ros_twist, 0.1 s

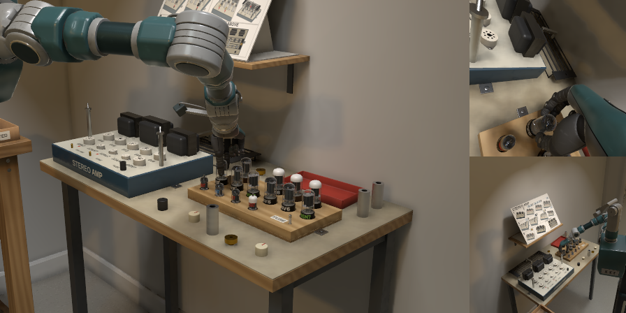R 434 -391 869, 0 -1 -100, 96 29 -1, 25, tips 15 27 124, 24 68 125, 6 67 125, -10 40 66, -21 39 60. Base. Camera -872 -987 1361, 87 38 -31, 40 -92 1

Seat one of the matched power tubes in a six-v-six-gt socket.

twist: {linear: {x: 0.000, y: 0.000, z: 0.000}, angular: {x: 0.00, y: 0.00, z: 0.00}}
gripper: {position: 0.022}
thumb: {thumb_x: 0.000, thumb_y: -0.022, thumb_z: 0.001}
index: {index_x: 0.000, index_y: 0.016, index_z: 0.001}
middle: {middle_x: 0.000, middle_y: -0.011, middle_z: 0.001}
ring: {ring_x: 0.000, ring_y: 0.000, ring_z: 0.000}
little: {little_x: 0.000, little_y: 0.000, little_z: 0.000}
cmd_vel: {linear: {x: 0.000, y: 0.000}, angular: {z: 0.00}}
